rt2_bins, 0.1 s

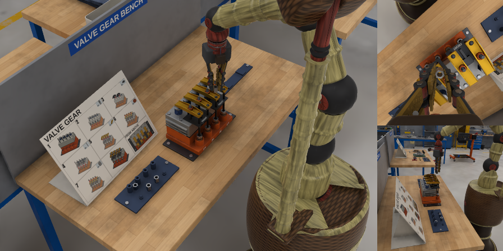R 481 -51 265, 0 1 -100, 45 89 1, 16. Base. Camera -424 941 1451, 50 -47 -72, -70 -71 -2

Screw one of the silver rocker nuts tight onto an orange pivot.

0 138 118 127 128 129 126 237 128 128 128
